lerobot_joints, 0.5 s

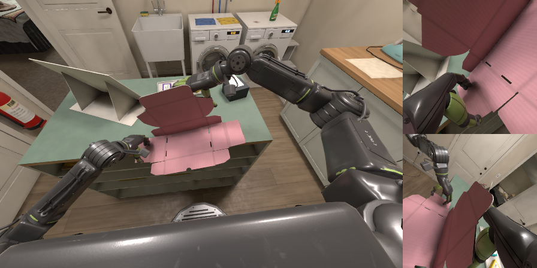R joints 76 36 -68 99 93 -58 -22, 491 -22 1042, 12 17 -98, 20 96 19, 96, tips 15 -36 106, 21 130 107, 4 130 108, -13 131 105, -31 125 83. L joints 8 48 -26 131 25 -77 40, 394 215 867, 1 -1 -100, -99 13 -1, 70, tips 14 -4 124, 24 -89 125, 7 -90 125, -10 -40 66, -21 -39 59. Torso joints 444. Base. Head -6 55. Camera 90 -9 1403, 57 -6 -82, -11 -99 0
{"right_j1.pos": 75.7, "right_j2.pos": 36.2, "right_j3.pos": -68.2, "right_j4.pos": 98.7, "right_j5.pos": 92.6, "right_j6.pos": -58.2, "right_j7.pos": -22.4, "right_grip.pos": 100, "right_thumb_x.pos": 14.6, "right_thumb_y.pos": -35.9, "right_thumb_z.pos": 106.3, "right_index_x.pos": 20.9, "right_index_y.pos": 129.8, "right_index_z.pos": 106.7, "right_middle_x.pos": 4.2, "right_middle_y.pos": 129.9, "right_middle_z.pos": 107.9, "right_ring_x.pos": -12.7, "right_ring_y.pos": 130.6, "right_ring_z.pos": 104.5, "right_little_x.pos": -30.9, "right_little_y.pos": 124.9, "right_little_z.pos": 83.5, "left_j1.pos": 8.5, "left_j2.pos": 47.5, "left_j3.pos": -26.4, "left_j4.pos": 130.9, "left_j5.pos": 25.2, "left_j6.pos": -77.3, "left_j7.pos": 39.8, "left_grip.pos": 73, "left_thumb_x.pos": 14.5, "left_thumb_y.pos": -4.4, "left_thumb_z.pos": 124.1, "left_index_x.pos": 23.9, "left_index_y.pos": -89.3, "left_index_z.pos": 124.8, "left_middle_x.pos": 6.5, "left_middle_y.pos": -90.2, "left_middle_z.pos": 124.9, "left_ring_x.pos": -9.6, "left_ring_y.pos": -40.2, "left_ring_z.pos": 65.8, "left_little_x.pos": -21.5, "left_little_y.pos": -39.1, "left_little_z.pos": 59.3, "t1.pos": 444.4, "forward.pos": 0.0, "left.pos": 0.0, "turn_left.pos": 0.0, "pan.pos": -6.3, "tilt.pos": 55.0}

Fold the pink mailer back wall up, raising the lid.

{"right_j1.pos": 69.2, "right_j2.pos": 46.5, "right_j3.pos": -67.3, "right_j4.pos": 119.0, "right_j5.pos": 91.5, "right_j6.pos": -53.9, "right_j7.pos": -16.7, "right_grip.pos": 100, "right_thumb_x.pos": 14.5, "right_thumb_y.pos": -36.5, "right_thumb_z.pos": 105.6, "right_index_x.pos": 20.9, "right_index_y.pos": 129.8, "right_index_z.pos": 106.7, "right_middle_x.pos": 4.2, "right_middle_y.pos": 129.9, "right_middle_z.pos": 107.8, "right_ring_x.pos": -12.5, "right_ring_y.pos": 131.3, "right_ring_z.pos": 104.2, "right_little_x.pos": -30.7, "right_little_y.pos": 124.4, "right_little_z.pos": 83.8, "left_j1.pos": 9.0, "left_j2.pos": 47.0, "left_j3.pos": -27.1, "left_j4.pos": 128.6, "left_j5.pos": 27.0, "left_j6.pos": -77.5, "left_j7.pos": 39.0, "left_grip.pos": 82, "left_thumb_x.pos": 15.4, "left_thumb_y.pos": -4.2, "left_thumb_z.pos": 124.8, "left_index_x.pos": 23.8, "left_index_y.pos": -89.7, "left_index_z.pos": 124.8, "left_middle_x.pos": 7.1, "left_middle_y.pos": -106.5, "left_middle_z.pos": 126.2, "left_ring_x.pos": -9.7, "left_ring_y.pos": -40.2, "left_ring_z.pos": 65.0, "left_little_x.pos": -21.3, "left_little_y.pos": -39.1, "left_little_z.pos": 59.4, "t1.pos": 443.7, "forward.pos": -0.1, "left.pos": 0.0, "turn_left.pos": 0.0, "pan.pos": -6.3, "tilt.pos": 54.9}
